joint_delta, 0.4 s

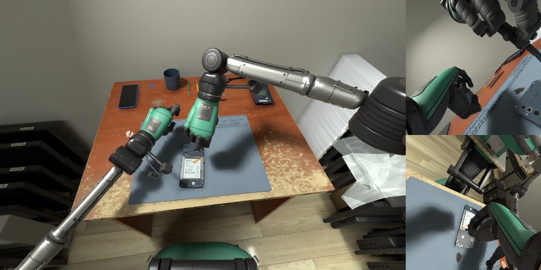R joints 85 22 -86 82 111 -92 -107, 430 -4 848, 9 8 -99, -96 26 -7, 0, tips 13 38 124, 21 48 122, 4 54 123, -9 33 67, -19 34 62. L joints 6 29 -24 111 -5 -8 22, 549 96 824, 73 -26 -63, -52 38 -76, 10, tips 17 -29 107, 18 -65 108, 6 -43 74, -10 -40 66, -21 -40 60. Torso joints 218. Base. Head 0 44. Camera 148 0 1259, 60 0 -80, 0 -100 0

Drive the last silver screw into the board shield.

R500500500500500500500501t498508497i500499500m501495497r500500500l501500500 L500500500500500500500499t500500500i500501500m500500500r500500499l500500500 B500500500 E500500
